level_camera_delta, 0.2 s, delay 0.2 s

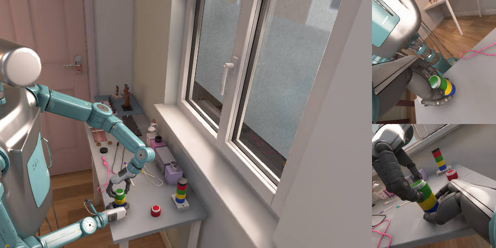R -199 967 943, -5 38 93, 100 0 6, 24, tips 15 20 124, 15 73 125, 6 45 63. L -201 903 947, 0 100 -1, 93 0 38, 37, tips 16 -19 124, 24 -71 125, 6 -72 125. Base. Camera 980, 5 49 87, 99 -11 0

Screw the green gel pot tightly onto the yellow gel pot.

R500500500500500500485t501528492i503474492m500500500 L501501501501598499486t502476494i499511498m500513496 B500500500
